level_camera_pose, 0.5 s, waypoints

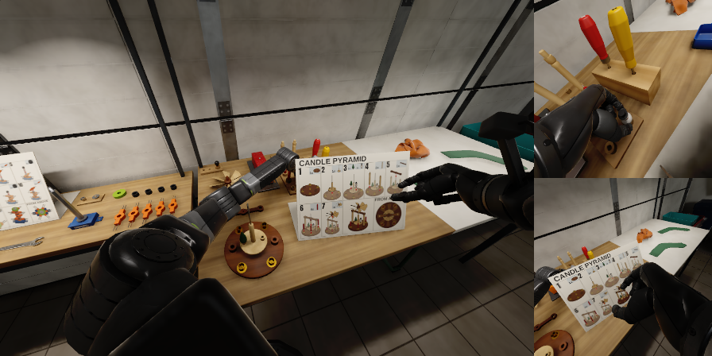R 289 268 279, -46 77 45, 70 0 71, 21, tips 15 21 124, 15 72 126, 6 44 75, -10 40 66, -21 39 59. L 178 555 640, 29 95 -10, -34 0 -94, 10, tips 15 -29 125, 15 -64 126, 6 -43 74, -10 -40 66, -22 -39 60. Base. Head 44 39. Camera 602, -1 64 77, 100 1 0
R572567320454577545570500571021t500500500i500500500m500500500r500500500l500500500 L544639410529595490466500406010t500500500i500500500m500500500r500500500l500500500 B500500500 E500500

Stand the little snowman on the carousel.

R572567320454577545570500571022 L544629410529595489466500406000t502483494i503521493m500500495r500500495l502500496
